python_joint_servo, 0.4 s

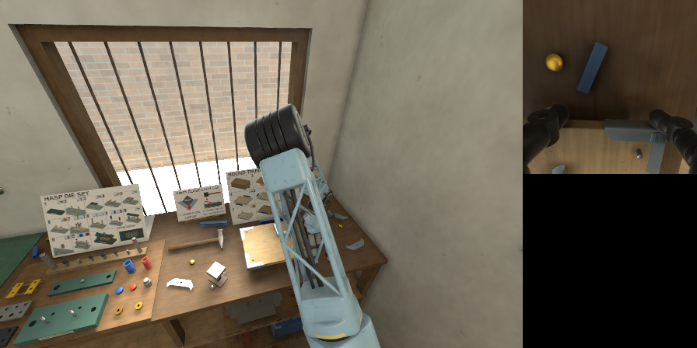R joints -16 41 -42 119 46 38 121, 592 -175 76, 0 0 -100, -100 -2 0, 90, tips 0 -58 175, 30 125 157, 0 55 178, -30 123 159. Torso joints 480. Base. Head -12 33. Camera 27 185 871, 82 -18 -55, -21 -98 0
arm.servo_j([-0.277, 0.708, -0.742, 2.081, 0.796, 0.666, 2.110])
arm.gripper.move(0.090)
arm.move_thumb(0.000, -0.058, 0.175)
arm.move_index(0.030, 0.125, 0.157)
arm.move_middle(0.000, 0.055, 0.178)
arm.move_ring(-0.030, 0.123, 0.159)
torso.move(0.480)
base.move(0.000, 0.000, 0.000)
head.move(-0.212, 0.584)

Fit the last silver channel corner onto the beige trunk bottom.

arm.servo_j([-0.297, 0.674, -0.786, 2.071, 0.749, 0.710, 2.137])
arm.move_thumb(0.000, -0.058, 0.176)
arm.move_index(0.030, 0.124, 0.156)
arm.move_middle(0.000, 0.056, 0.178)
arm.move_ring(-0.030, 0.125, 0.156)
